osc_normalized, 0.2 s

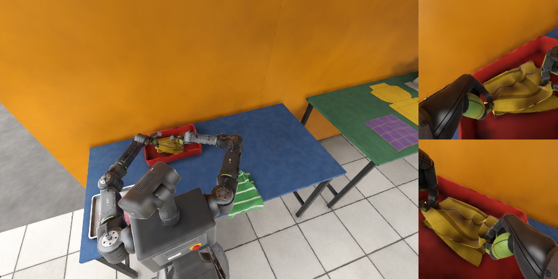R 633 -197 844, 10 24 -97, 97 -25 4, 0, tips 15 38 124, 17 53 124, 7 45 62, -10 43 56, -22 41 51. L 674 -44 873, -3 -24 -97, -99 16 -1, 0, tips 14 -39 123, 17 -53 124, 6 -45 62, -11 -43 56, -22 -41 51. Base. Camera -284 -29 1909, 62 -26 -74, -40 -92 -2

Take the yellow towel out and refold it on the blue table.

[0.026, -0.005, 0.048, -0.001, 0.027, 0.033, 1.00, 0.000, 0.000, 0.000, 0.000, 0.000, 0.000, 0.000, 0.000, 0.000, 0.000, 0.000, 0.000, 0.000, 0.000, 0.000, 0.000, 0.000, 0.000, 0.000, 0.000, 0.000, 1.00, 0.000, 0.000, 0.000, 0.000, 0.000, 0.000, 0.000, 0.000, 0.000, 0.000, 0.000, 0.000, 0.000, 0.000, 0.000, 0.000, 0.000, 0.000]
